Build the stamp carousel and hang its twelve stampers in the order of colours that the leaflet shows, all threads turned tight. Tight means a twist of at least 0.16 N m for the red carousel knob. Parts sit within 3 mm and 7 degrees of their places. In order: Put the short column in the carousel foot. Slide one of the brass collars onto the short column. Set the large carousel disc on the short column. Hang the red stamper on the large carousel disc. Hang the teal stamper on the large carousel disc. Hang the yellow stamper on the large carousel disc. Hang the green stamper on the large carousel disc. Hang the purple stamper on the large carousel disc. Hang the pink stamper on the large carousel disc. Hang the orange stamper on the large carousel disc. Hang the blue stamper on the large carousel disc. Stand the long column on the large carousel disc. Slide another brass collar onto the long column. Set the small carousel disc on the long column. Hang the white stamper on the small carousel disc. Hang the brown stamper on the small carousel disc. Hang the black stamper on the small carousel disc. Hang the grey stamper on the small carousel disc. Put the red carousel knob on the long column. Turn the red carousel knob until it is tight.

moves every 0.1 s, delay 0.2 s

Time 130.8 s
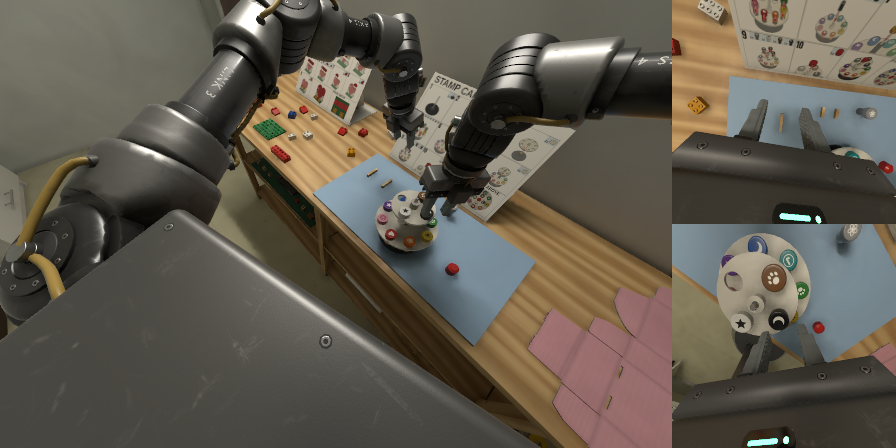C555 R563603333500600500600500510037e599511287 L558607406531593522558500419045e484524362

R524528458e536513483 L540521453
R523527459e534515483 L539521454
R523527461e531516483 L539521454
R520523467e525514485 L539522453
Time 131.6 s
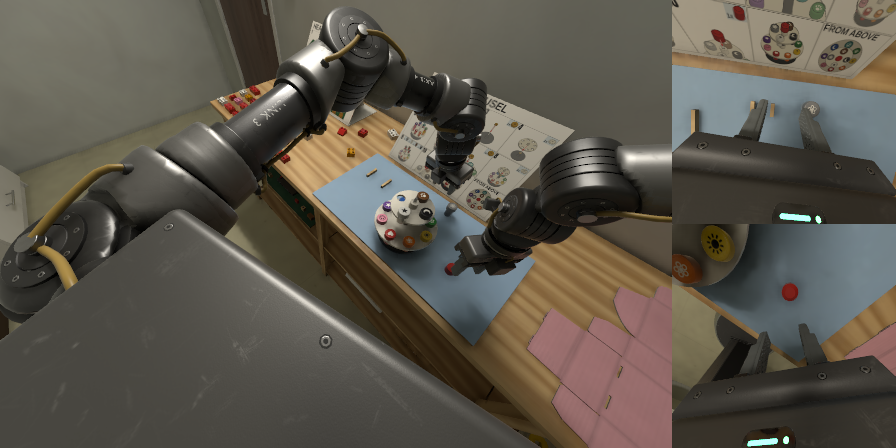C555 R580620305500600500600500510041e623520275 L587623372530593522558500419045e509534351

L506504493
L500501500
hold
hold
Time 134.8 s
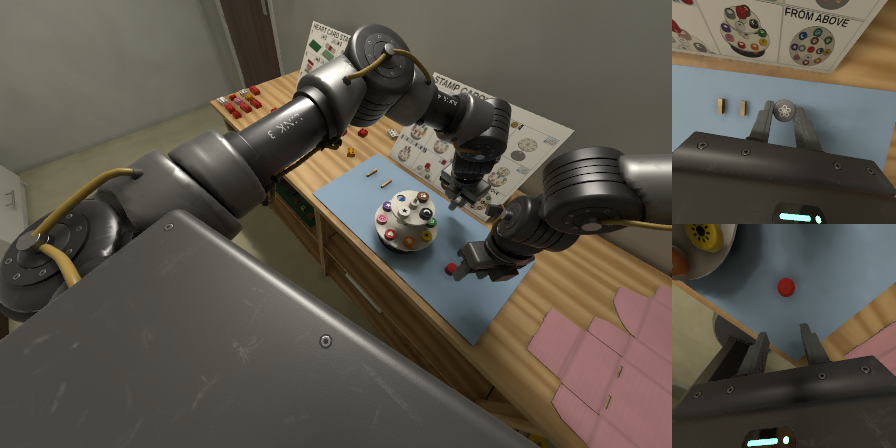C555 R581622303500600500600500510044e624521274 L594623364531593522557500418029e516536345

L461454492499517501500
R500501502 L454462490499520501500
R502505511 L450469488499522501500
R505509522 L450473488499522500500e444473516
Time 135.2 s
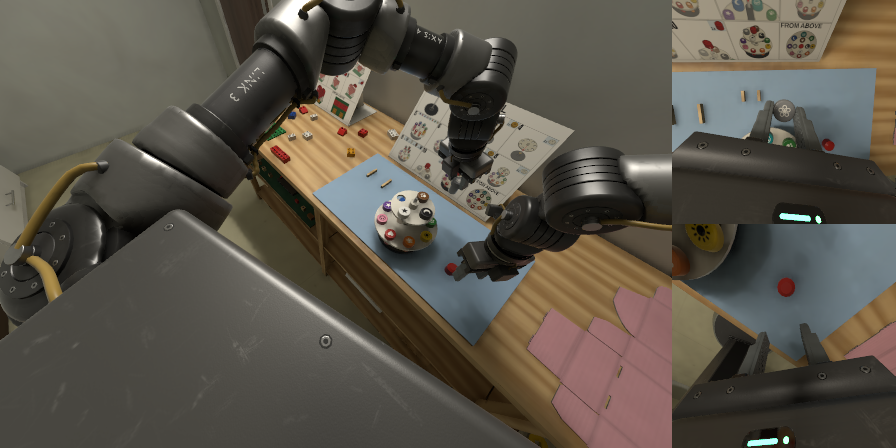C555 R581622303500600500600500510044e624521274 L583603361534593516542500409029e503519351

R507512530 L450475488499522500500
R507513530 L450478489499522501500
R504510520 L453488489500522501500
R502505509 L457499489500522501500
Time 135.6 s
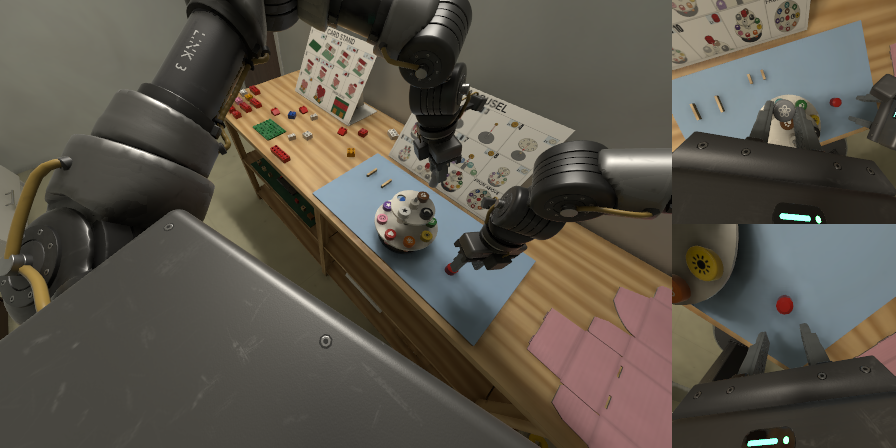C555 R583625311500600500600500510044e623523277 L564592356538592506515500401029e482508357

L466511491500519500500
R500500500 L476516493499515500500
L487514497499509500500
L495508499
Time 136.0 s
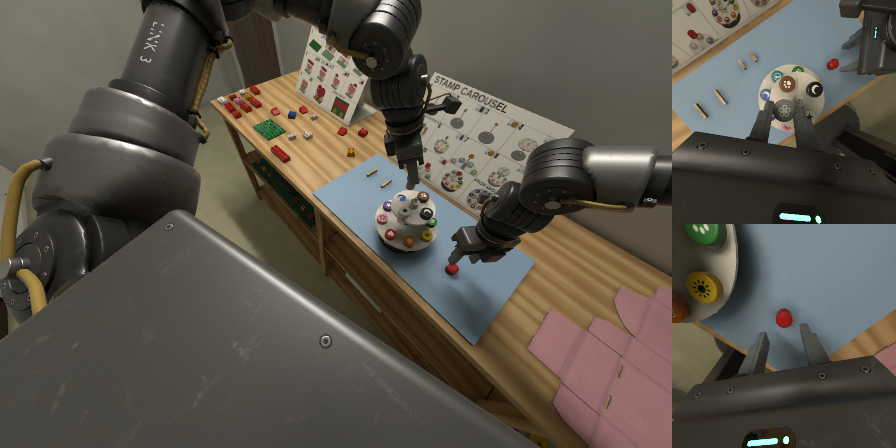C555 R583627315500600500600500510044e621526279 L549593353538593496489501401029e466507361

hold
hold
hold
hold
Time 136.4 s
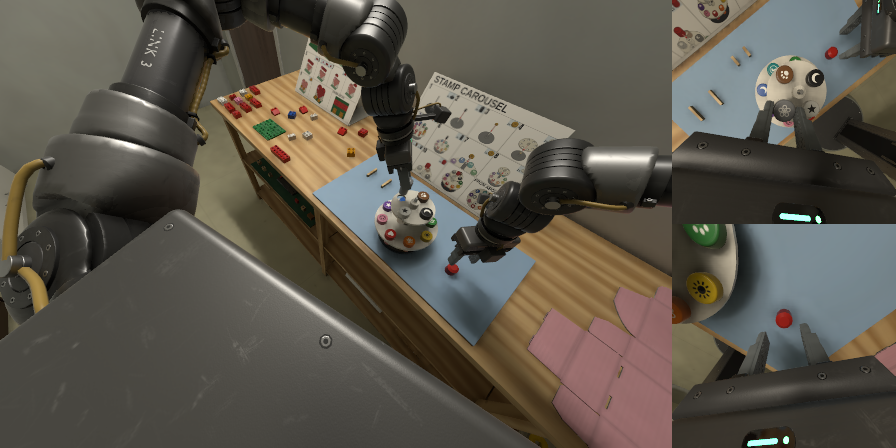C555 R583627315500600500600500510044e621526279 L547596352537593493483500401029e462509362

R500508500 L501507500
R500517500 L501515500
R500526500 L501518500
R501528501 L501516501
R500528500 L500517500
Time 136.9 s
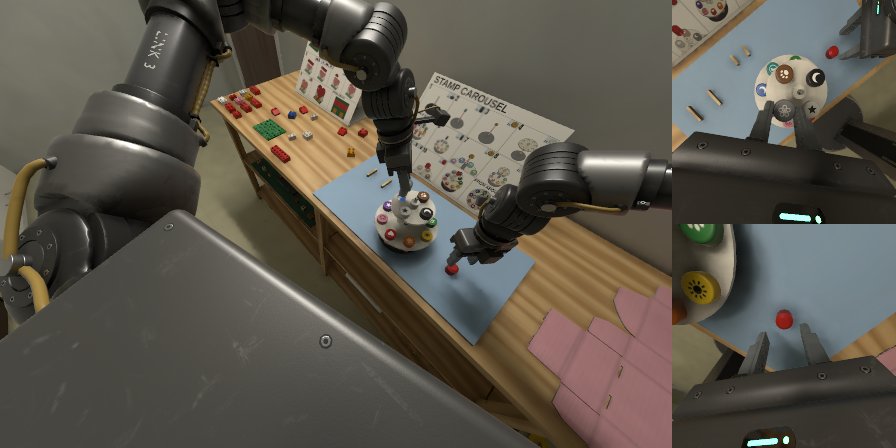C555 R583630315500600500600500510044e621528280 L547598352537593493483500401029e464511363

R500523500 L500519499
R500515499e498509503 L500516499
R500508500 L500511500
R500503500
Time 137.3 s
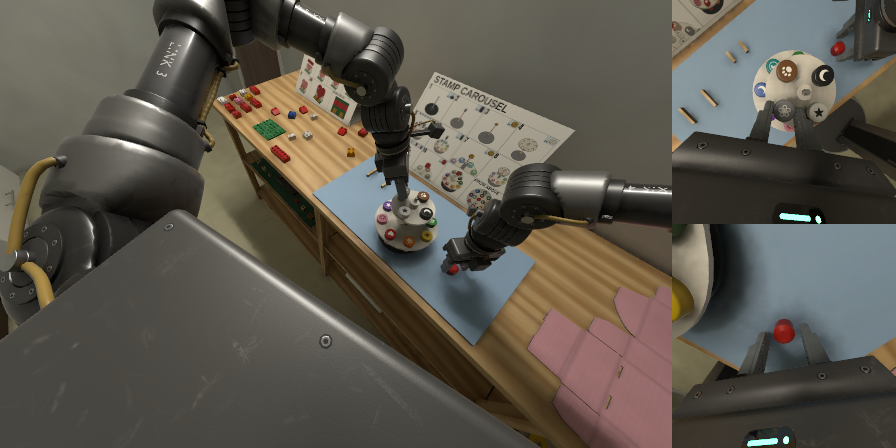C555 R583640315500600500600500510044e621536281 L547605352537593494483500401029e465516365

hold
hold
R500499500500501500481 L500499500500500501510
L500500500500500501508
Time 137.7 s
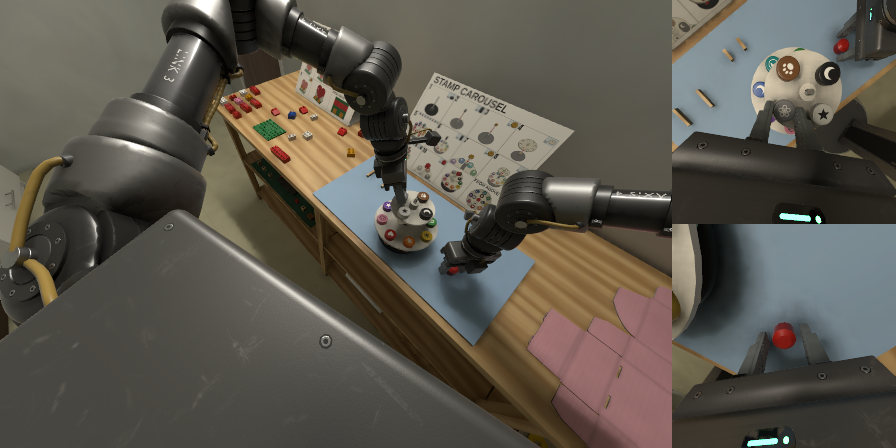C555 R583643315500600500600500510044e620537282 L547608352537593494483500401029e465518365

R500500500
hold
hold
hold
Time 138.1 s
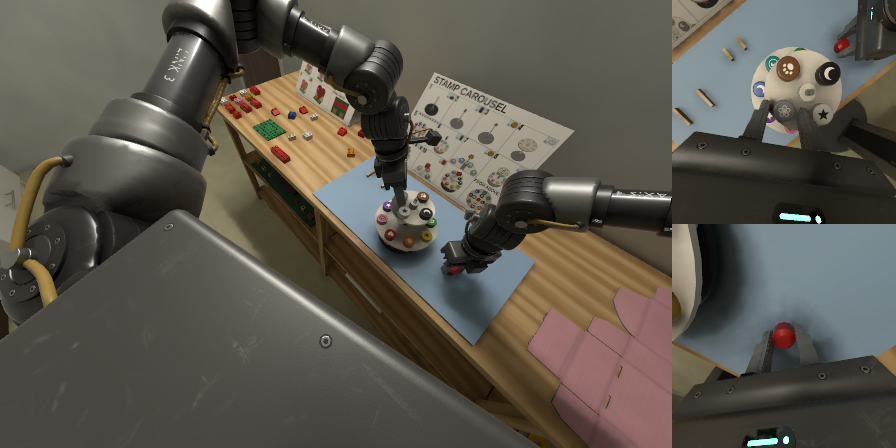C555 R583643315500600500600500509029e620537282 L547608352537593494483500401039e466518365

R500500500500500500494
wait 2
R499489500500499500500 L494489503
R498476502500498500500 L486479509501500502500e486481495
R492461508500494500500 L475478524502500506500e484478494
R485454514500489500500 L466486539502500511500e489481494
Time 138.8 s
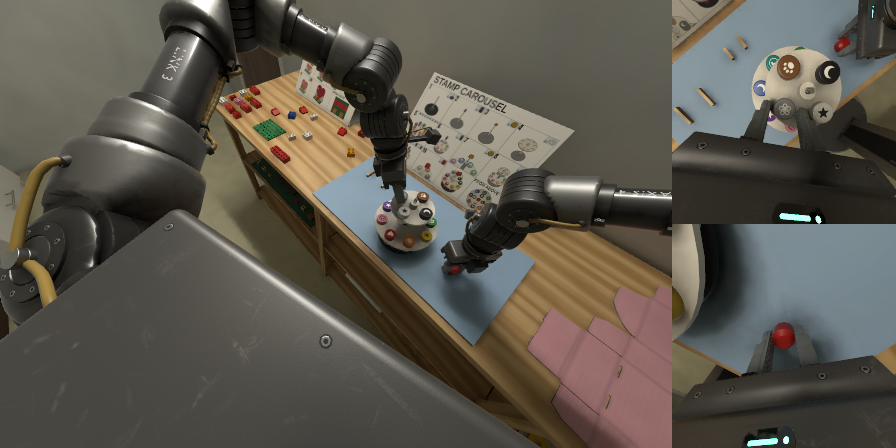C555 R583640315500600500600500510029e620537282 L546606353536593494483500401037e465517365

R479450521500485500500 L462493551502500515500e495486495
R477452524500483500500 L461498555502500516500
R477453524499482500500 L462499555503500516500e507498498
R477453524500482500500 L464498553504500515500e509505501
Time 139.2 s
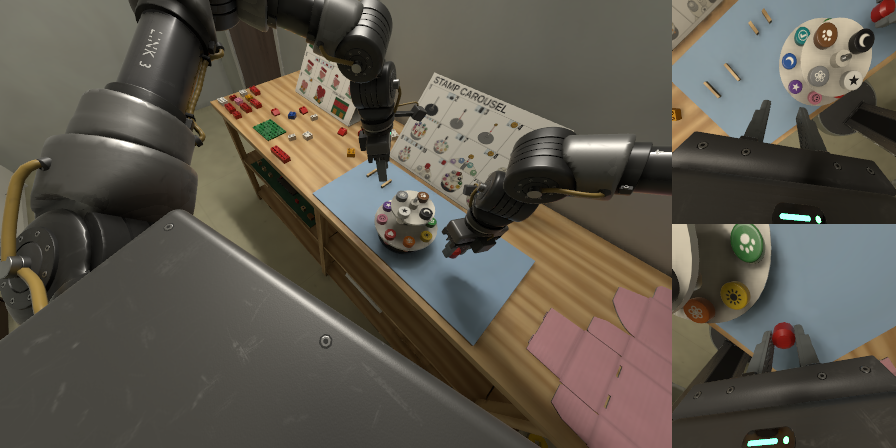C555 R577623321500600500597500524029e616524283 L533601368523597496483500401037e460510363

R475453525500482500500 L468498545503500514500e512508502
R472456527500482500500 L474500536502500511500
R469466531500482500500 L485501521502500507500
R466477534500482500500 L494502509
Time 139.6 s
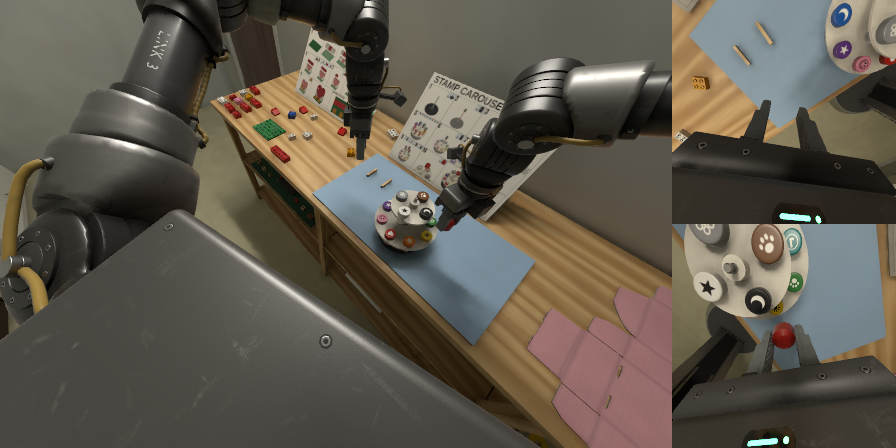C555 R568605330500600500588500547029e605512285 L520600386505600499483500401037e462510363

R468489532500484500500
R474497526500488500500
R486502515501493500500
R495504506
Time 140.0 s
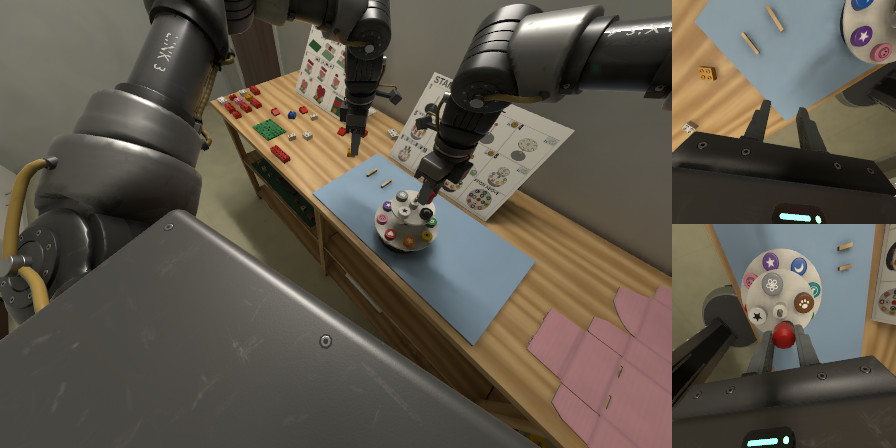C555 R556597342500600499576500565029e587507290 L517601390500600500483500401037e465511363

R501504500
R501503499
hold
hold
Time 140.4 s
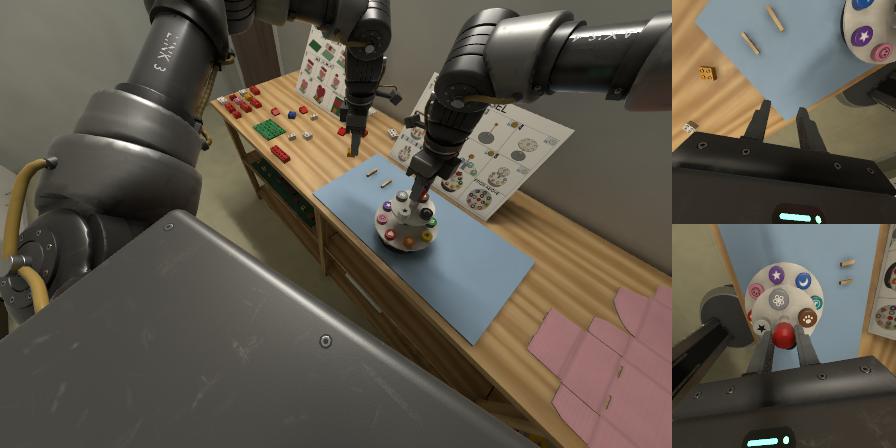C555 R553598345500600500573500568029e582508292 L517601390500600500483500401037e465511363

hold
hold
hold
hold
